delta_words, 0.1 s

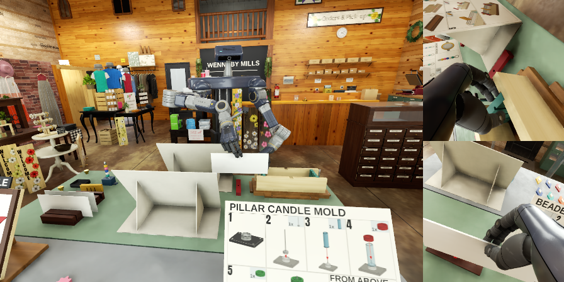R 113 328 826, 33 94 -7, -20 -1 -98, 0, tips 15 40 123, 24 51 125, 6 51 125, -10 42 56, -22 42 51. L 268 498 996, -2 92 -39, 99 -4 -15, 22, tips 15 -28 125, 24 -65 125, 6 -65 125, -10 -41 62, -22 -40 57. Base. Camera 1446, -1 30 95, 100 3 0

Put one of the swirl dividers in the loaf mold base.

R right 0 open 1t504535480i495484491m498482489r500500501l500500500 L right 2 up 26 near 1 ccw 1 open 1t500500500i500500500m500500500r500500502l500500502 B500500500
